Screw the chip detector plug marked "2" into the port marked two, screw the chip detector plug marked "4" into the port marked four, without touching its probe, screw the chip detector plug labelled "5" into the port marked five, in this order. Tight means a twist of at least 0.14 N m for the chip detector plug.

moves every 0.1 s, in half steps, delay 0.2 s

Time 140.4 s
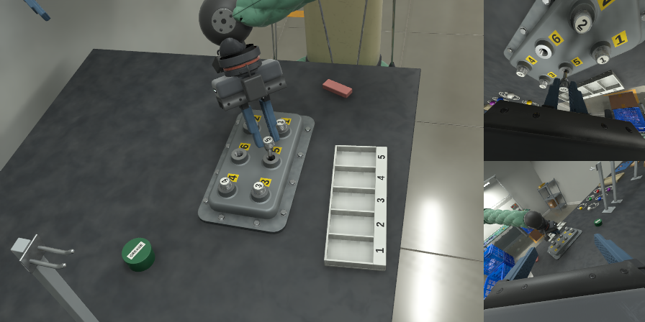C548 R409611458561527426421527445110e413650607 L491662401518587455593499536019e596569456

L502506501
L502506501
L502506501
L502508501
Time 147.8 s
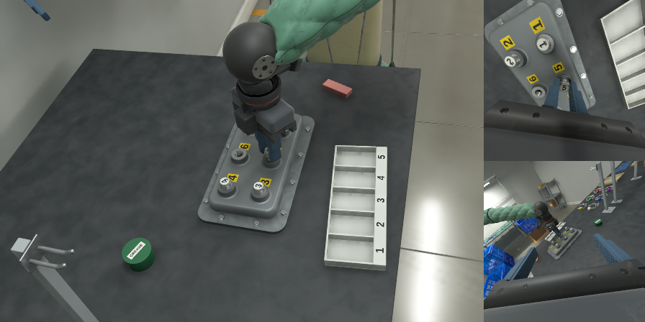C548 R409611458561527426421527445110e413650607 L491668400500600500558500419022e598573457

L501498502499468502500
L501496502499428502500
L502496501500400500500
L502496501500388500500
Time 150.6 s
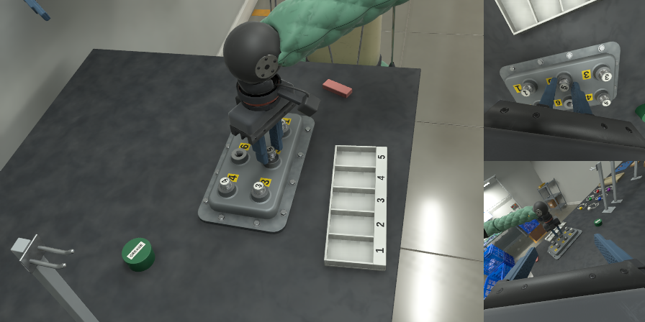C548 R409611458561527426421527445110e413650607 L491668400500600500440500420029e599593465

L502498501500412500500
L502500501500456500500
hold
hold
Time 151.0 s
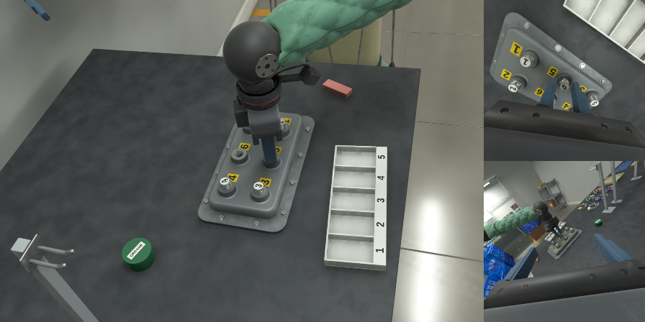C548 R409611458561527426421527445110e413650607 L491668400500600500513500401029e598598468

hold
L502496501500500500471
hold
hold
hold
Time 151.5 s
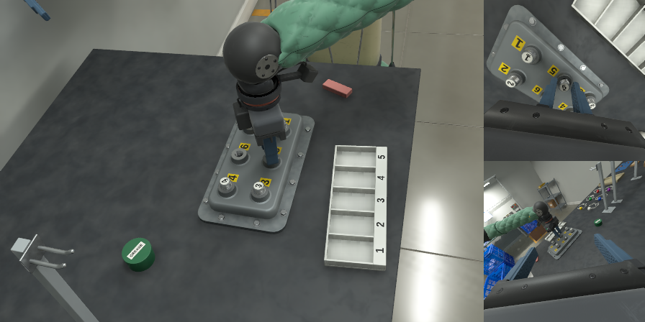C548 R409611458561527426421527445110e413650607 L491668400500600500519500402029e598599468

L502496501500526500500
L502496501500570500500
L502496501500604500500
L502496501500614500500
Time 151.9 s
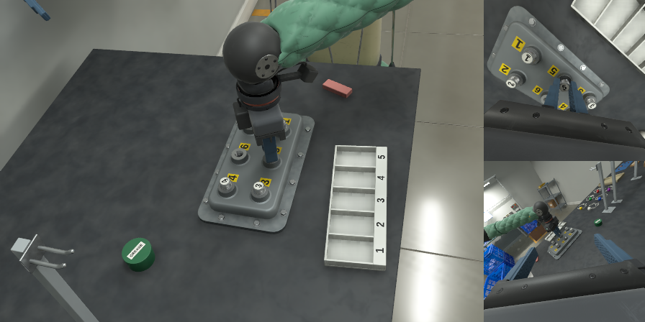C548 R409611458561527426421527445110e413650607 L491668400500600500513500401019e598598468

L502496501500612500500
L502496501500614500500
L502496501500614500500
L502496501500616500500
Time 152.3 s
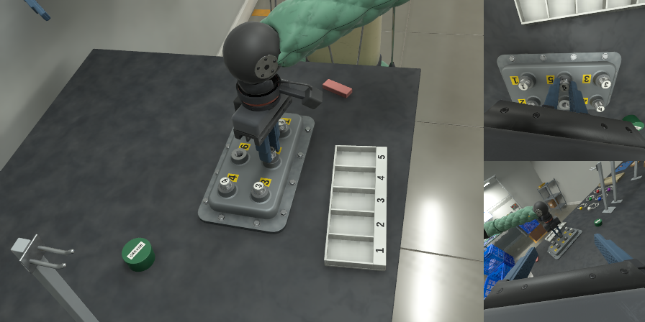C548 R410611458561527426421527445110e413650607 L491668400500600500439500421019e599593465

L502496501500614500500
L502496501500614500500
L502496501500614500500
L502496501500616500500
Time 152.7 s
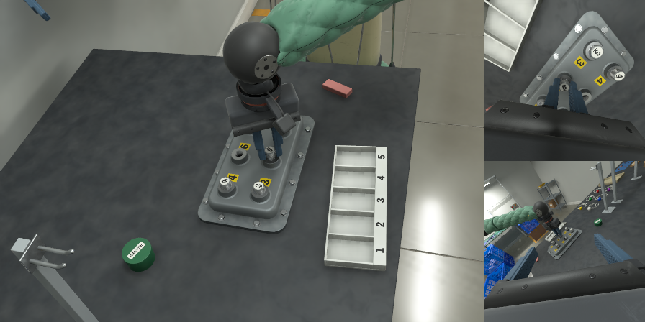C548 R409611458561527426421527445110e413650607 L491668400500600500400500492019e599589463

L501496502500614500500
L501496502500616500500
L501496502500616500500
L501496502500616500500
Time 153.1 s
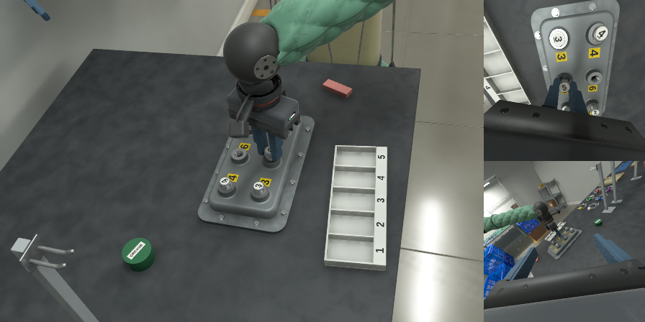C548 R409611458561527426421527445110e413650607 L491668400500600500426500568019e599584462

L502496501500616500500
L501496502500616500500
L501496502500616500500
L501496502500616500500
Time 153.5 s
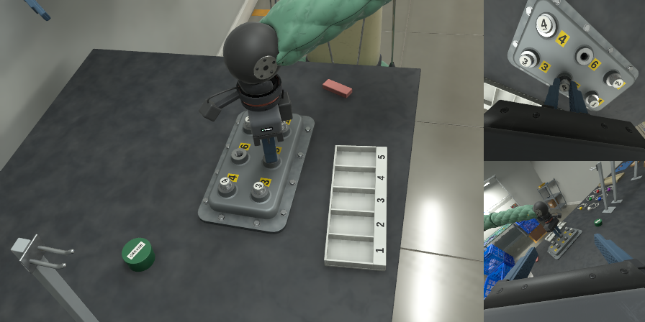C548 R410611458561527426421527445110e413650607 L491668400500600500501500600019e599581460

L501496502500614500500
L501496502500616500500
L501496502500618500500
L501496502500616500500
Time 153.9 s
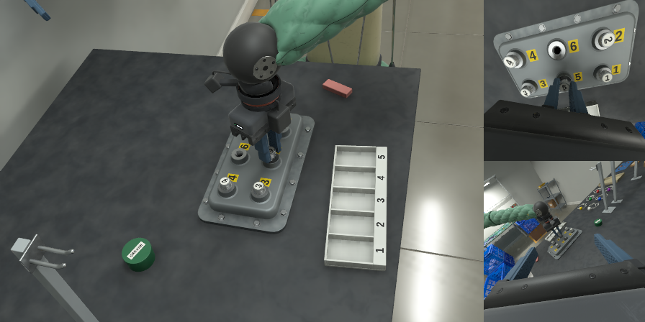C548 R410611458561527426421527445110e413650607 L491668400500600500574500567019e598578459

L501496502500614500500
L501496502500614500500
L501496502500616500500
L502496501500614500500
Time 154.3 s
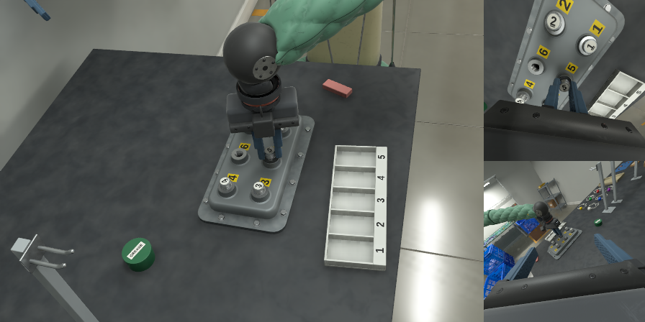C548 R410611458561527426421527445110e413650607 L491668400500600500599500490019e598575458

L502496501500590500500
L502496501500546500500
hold
hold
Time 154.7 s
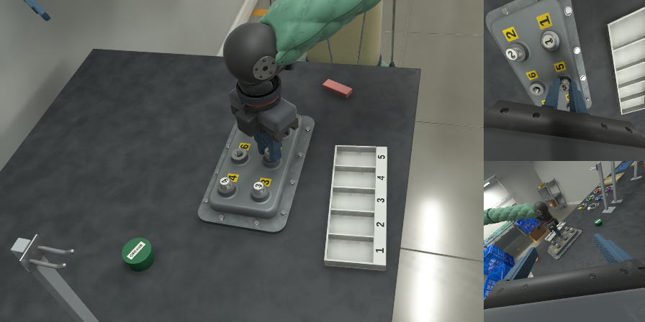C548 R409611458561527426421527445110e413650607 L491668400500600500564500423019e598573458

hold
hold
hold
hold
L502494501
hold
hold
L502494501500500500510
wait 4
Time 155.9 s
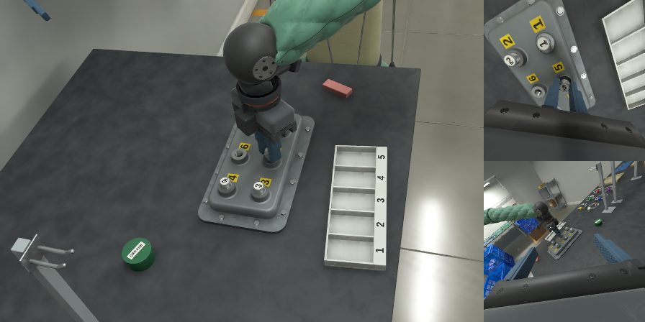C548 R409611458561527426421527445110e413650607 L491668400500600500559500420019e598573457

hold
L502498501500476500500
L502498501500432500500
L502498501500398500500
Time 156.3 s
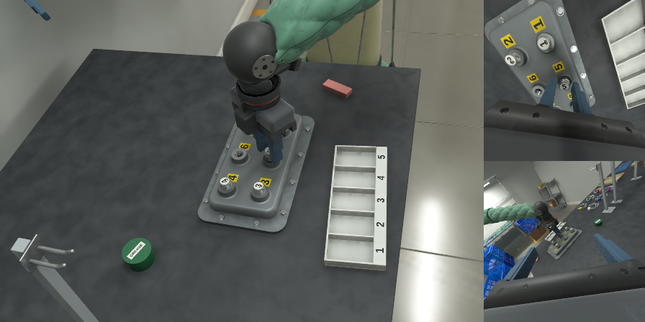C548 R409611458561527426421527445110e413650607 L491668400500600500560500420029e598572457

L502498501500384500500
L502498501500384500500
L503498503500386500500
L503498503498386501500
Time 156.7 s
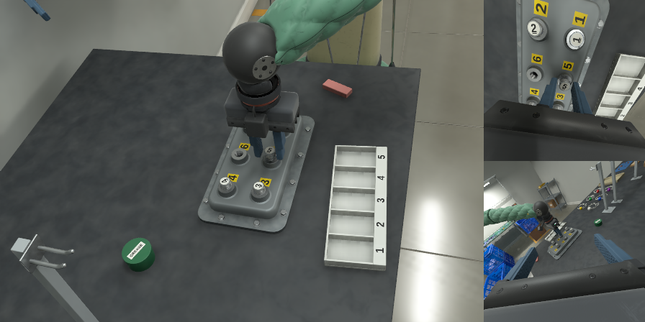C548 R409611458561527426421527445110e413650607 L491668400500600500598500480029e598574458

L502496501498384501500
L502496501500386500500
L502498501500384500500
L502498501500386500500
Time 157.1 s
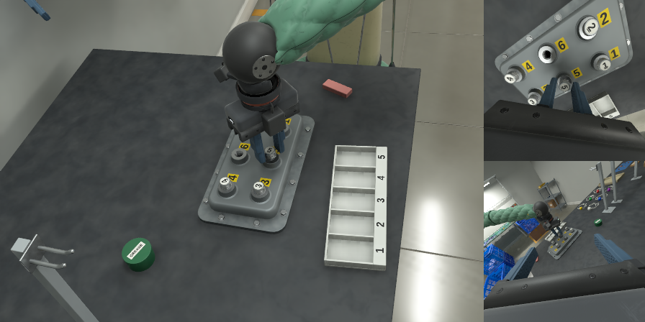C548 R409611458561527426421527445110e413650607 L491668400500600500580500559029e598577459

L502496501500386500500
L501496502498384501500
L501498504498388501500
L503498503500386500500
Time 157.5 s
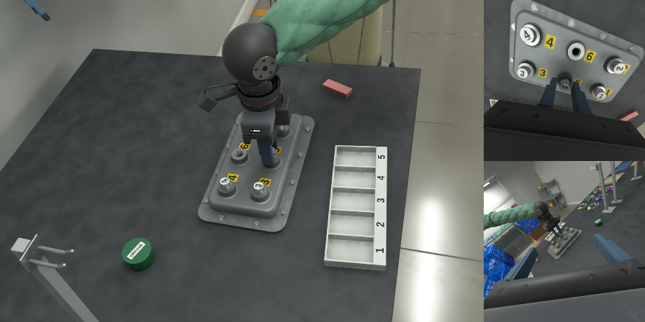C548 R409611458561527426421527445110e413650607 L491668400501600500510499600029e598580460

L504496501500384500500
L502496499500386500500
L501498502500388500500
L502498501500384500500
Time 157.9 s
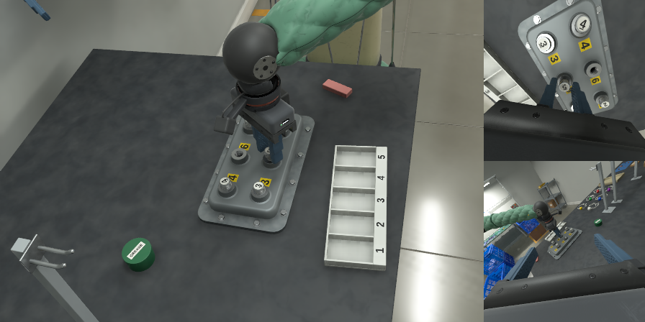C548 R409611458561527426421527445110e413650607 L491668400500600500433500574029e599583461

L502496501498386501500
L502496501498384501500
L503498503500386500500
L502498501500384500500
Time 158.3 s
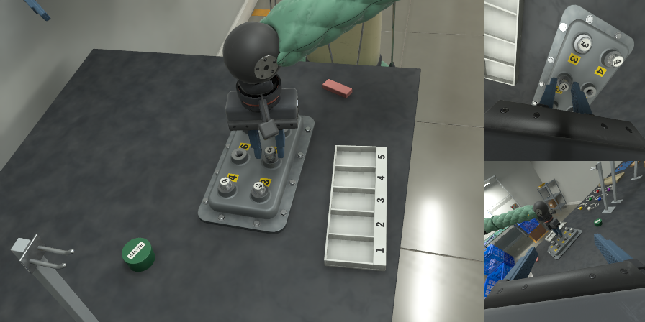C548 R409611458561527426421527445110e413650607 L491668400500600500400500501029e599587463

L502498501500388500500
L502498501500386500500
L502496501500386500500
L502496501500386500500
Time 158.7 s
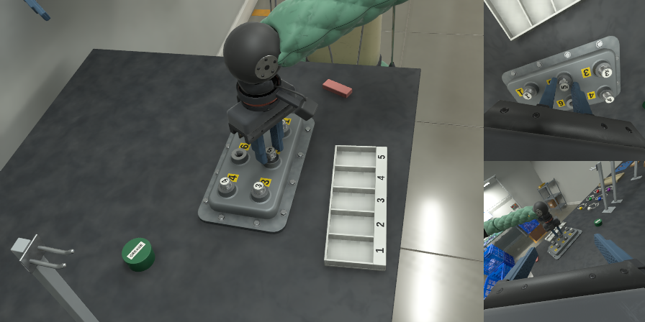C548 R409611458561527426421527445110e413650607 L491668400500600500432500426029e599592465

L502498501500384500500
L502496501500408500500
L502498501500452500500
hold
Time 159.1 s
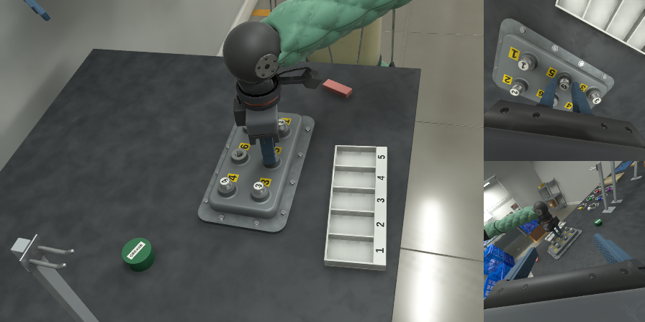C548 R409611458561527426421527445110e413650607 L491668400500600500507500400029e598597467

hold
hold
L502496501500502500471
hold
hold
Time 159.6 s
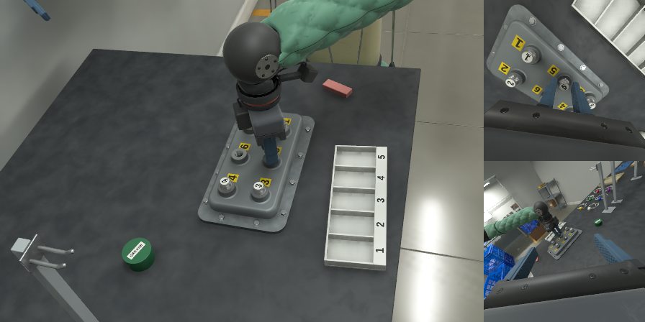C548 R409611458561527426421527445110e413650607 L491668400500600500519500402029e598598468

hold
L502498501
hold
L502498501500524500500
L502498501500568500500
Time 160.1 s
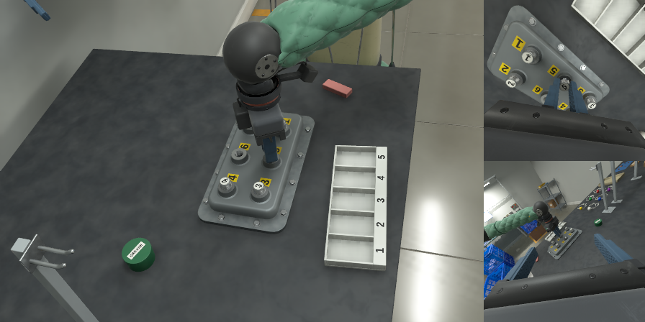C548 R409611458561527426421527445110e413650607 L491668400500600500518500402019e598598468

L502498501500602500500
L502498501500614500500
L502498501500614500500
L502498501500616500500
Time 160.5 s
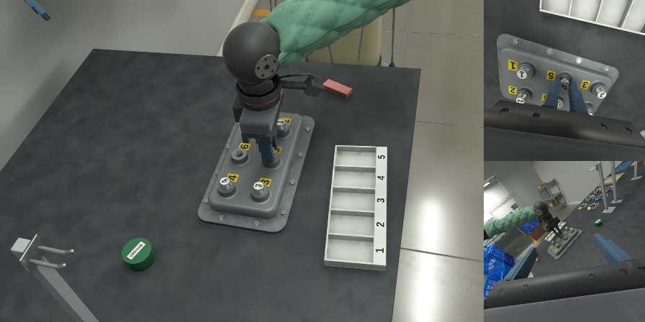C548 R410611458561527426421527445110e413650607 L491668400500600500467500406019e598595466

L502498501500614500500
L502498501500614500500
L502498499500612500500
L502498499500614500500
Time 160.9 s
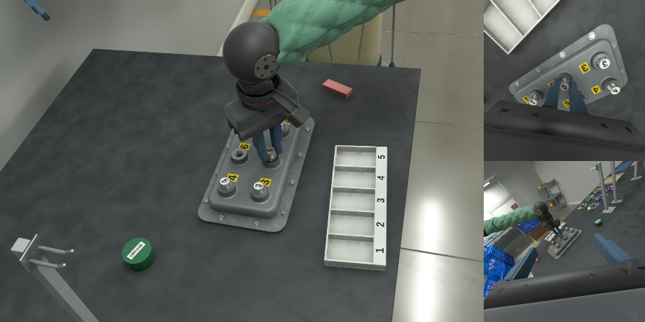C548 R409611458561527426421527445110e413650607 L491668400500600500408500462019e599590464

L502498499500614500500
L502498499500616500500
L502498499500614500500
L502498499500612500500
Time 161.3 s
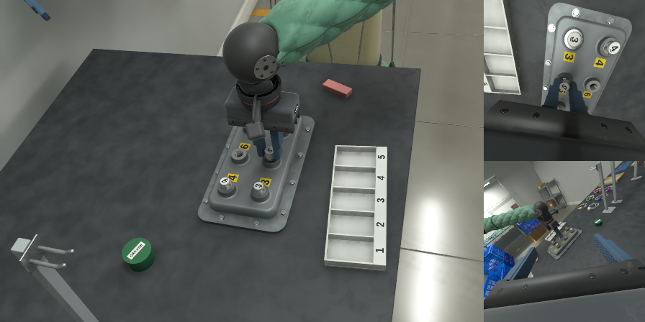C548 R409611458561527426421527445110e413650607 L491668400500600500410500543019e599586462

L502498499500614500500
L500498500501614502500
L501498502501616502500
L501498502500614500500
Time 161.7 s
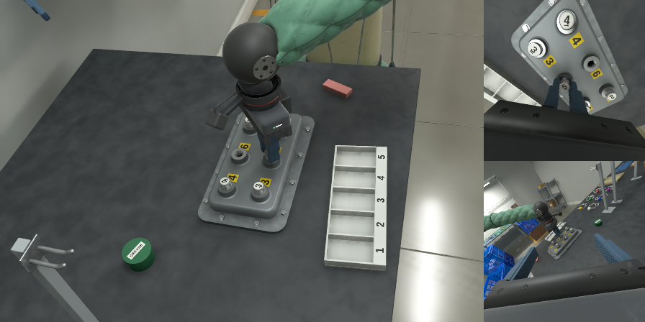C548 R409611458561527426421527445110e413650607 L491668400501600500471500596019e599582461

L501498502500616500500
L501498502501614502500
L501498502501616502500
L502498501500618500500
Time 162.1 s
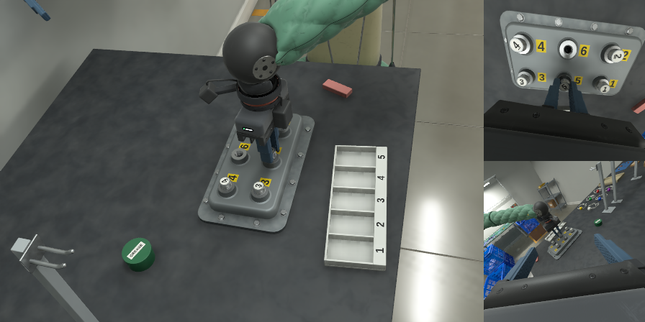C548 R410611458561527426421527445110e413650607 L491668400501600500550500587019e598579459

L501498502500616500500
L501498502500616500500
L501498502500616500500
L502498501500616500500
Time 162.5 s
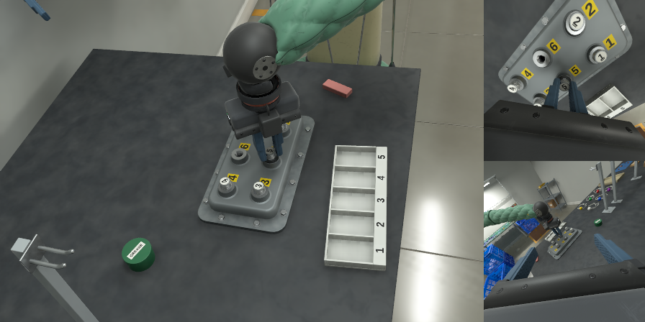C548 R409611458561527426421527445110e413650607 L491668400500600500598500521019e598576458

L502498501500614500500
L502498501500614500500
L502498501500592500500
L502498501500548500500
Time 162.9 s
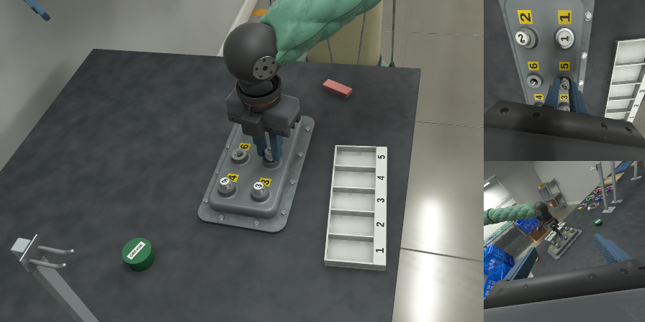C548 R409611458561527426421527445110e413650607 L491668400500600500581500442019e598573458

hold
hold
L502498501500500500510
hold
hold
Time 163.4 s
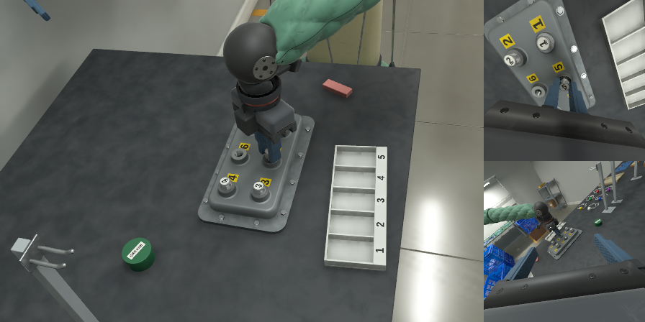C548 R409611458561527426421527445110e413650607 L491668400500600500559500419019e598572457

hold
L502496501500492500500
L502496501500454500500
L502496501500412500500
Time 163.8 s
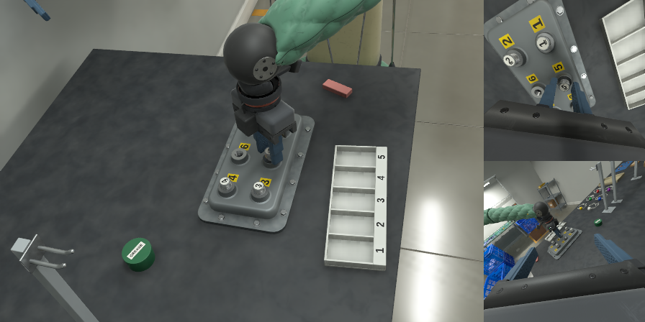C548 R409611458561527426421527445110e413650607 L491669400500600500560500420029e598573457

L502496501500390500500
L502496501500386500500
L503498503500384500500
L503498503500386500500
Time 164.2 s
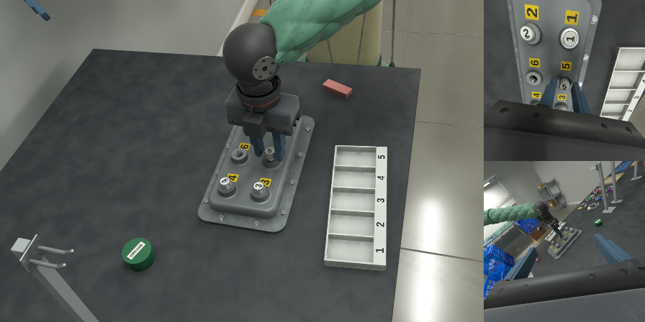C548 R409611458561527426421527445110e413650607 L491668400500600500595500470029e598574458

L502498501498384501500
L502496499498382501500
L502498501500382500500
L502496501500386500500
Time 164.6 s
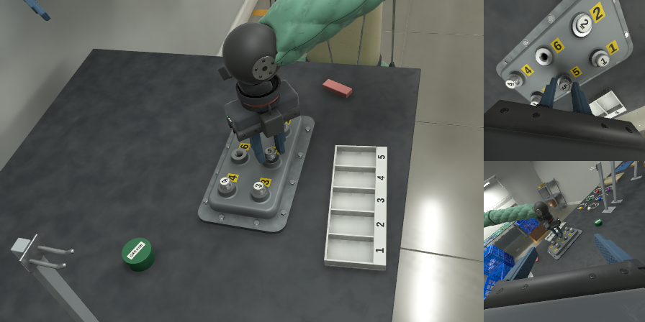C548 R409611458561527426421527445110e413650607 L491668400501600500586500551029e598576459

L503498503500384500500
L502496501498386501500
L502496501498384501500
L503498503500386500500
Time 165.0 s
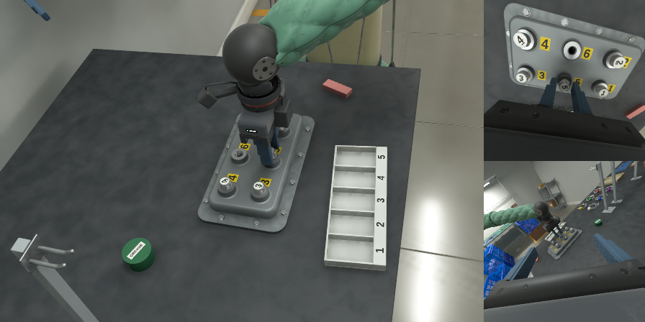C548 R409611458561527426421527445110e413650607 L491668400501600500520499598029e598579460

L503498503500384500500
L502498501500388500500
L500496500498386501500
L501498502500384500500
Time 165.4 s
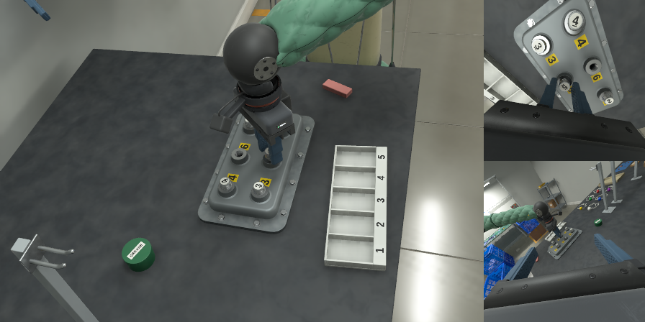C548 R409611458561527426421527445110e413650607 L491668400500600500441500581029e599583461

L501496502500384500500
L502498501500386500500
L502498501500386500500
L503498503500384500500
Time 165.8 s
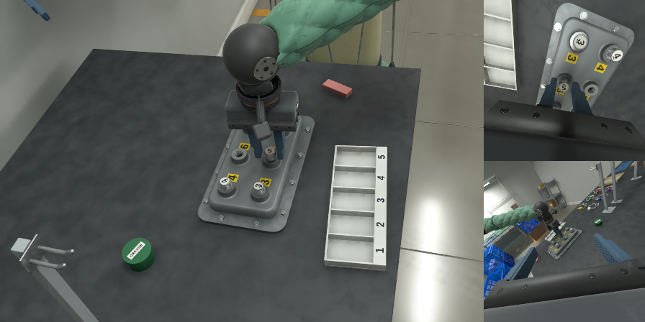C548 R409611458561527426421527445110e413650607 L491668400500600501401500511029e599587462

L502496501500386500500
L502496501500384500500
L502498501500386500500
L502498501499384498500
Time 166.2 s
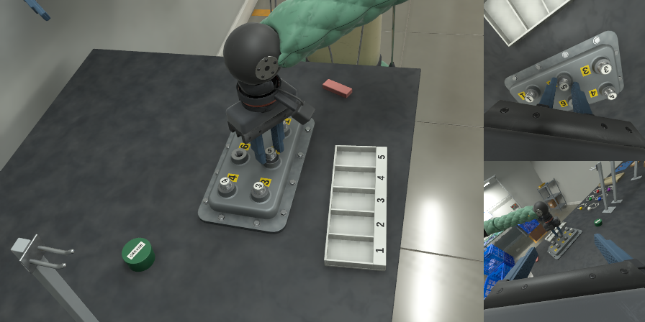C548 R409611458561527426421527445110e413650607 L491668400500600501425500434029e599591464

L502498501499388498500
L502496501500392500500
L504496501500430500500
L502498501500472500500
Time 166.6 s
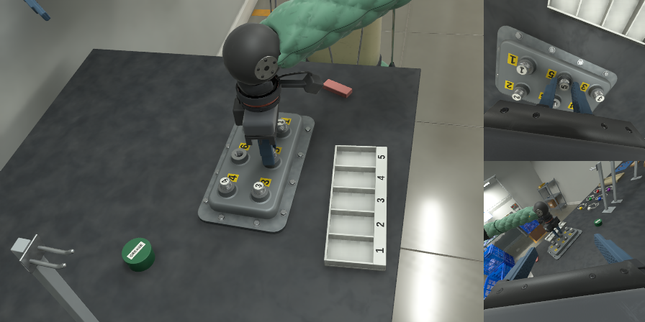C548 R409611458561527426421527445110e413650607 L491668400500600500497500400029e598596467

hold
hold
L502496501498500501471
hold
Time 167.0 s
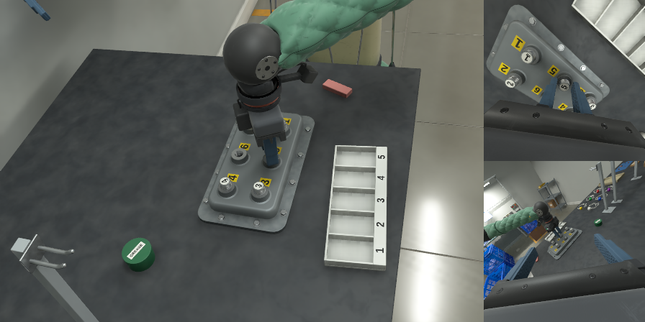C548 R409611458561527426421527445110e413650607 L491668400500600500519500402029e598598468

hold
hold
L502498501500508500500
L502498501500546500500
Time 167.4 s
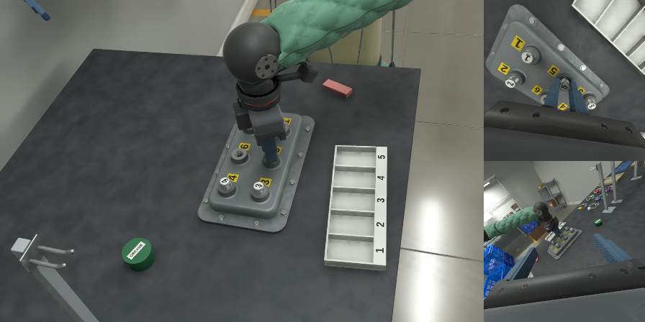C548 R409611458561527426421527445110e413650607 L491668400500600500519500402019e598598468

L502498501500588500500
L502498501500610500500
L504498501500616500500
L504498501500616500500
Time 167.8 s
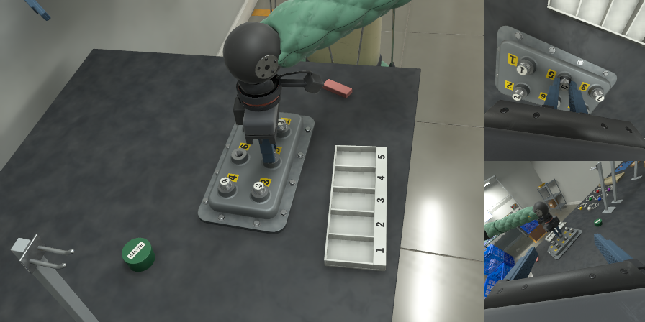C548 R410611458561527426421527445110e413650607 L491668400500600500478500403019e599596467

L504498501500614500500
L504498501500614500500
L502498501500616500500
L502498501500616500500
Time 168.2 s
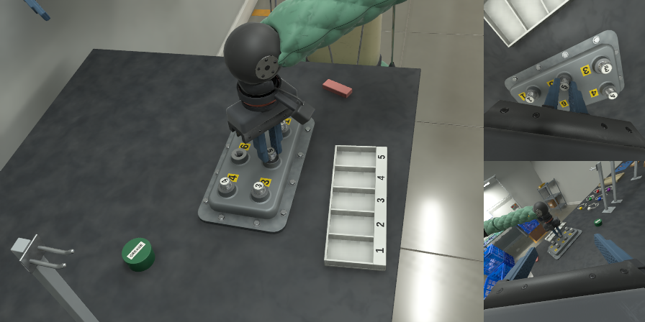C548 R409611458561527426421527445110e413650607 L491668400500600500413500451019e599591464

L502498501500616500500
L502498501500618500500
L502498501500616500500
L502498501500616500500
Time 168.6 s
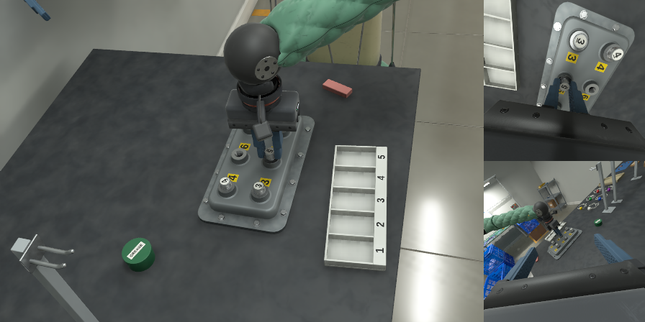C548 R410611458561527426421527445110e413650607 L491668400500600501405500532019e599587462

L502498501500610500500
L502498501500586500500
L502498501500556500500
L502498501500540500500
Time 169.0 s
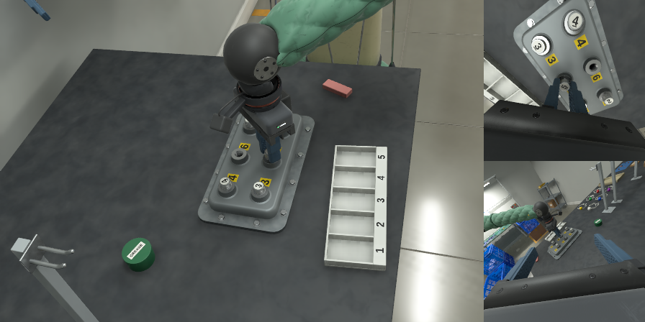C548 R409611458561527426421527445110e413650607 L491669400500600500458500591019e599583461

L502498501500538500500
L502498501500538500500
L502498501500544500500
L502498501500570500500
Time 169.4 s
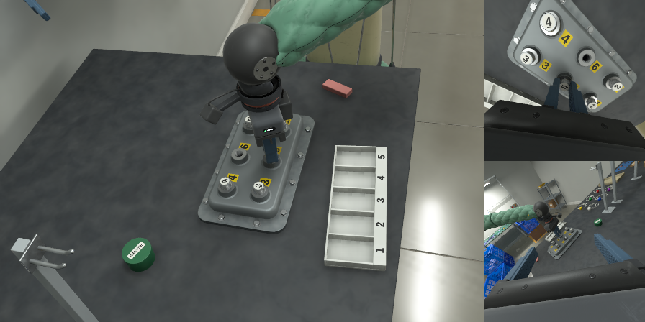C548 R409611458561527426421527445110e413650607 L491669400501600500487500599019e599581460

L502498501500596500500
L502498501500610500500
L502498501500614500500
L502498501500614500500
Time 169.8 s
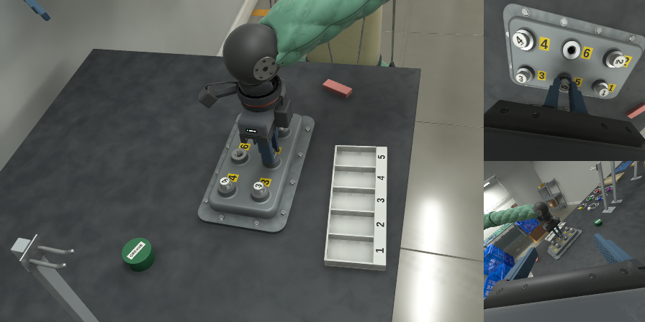C548 R409611458561527426421527445110e413650607 L491669400501600500542500591019e598579460

L502498501500616500500
L502498501500616500500
L503498503500614500500
L503498503500616500500
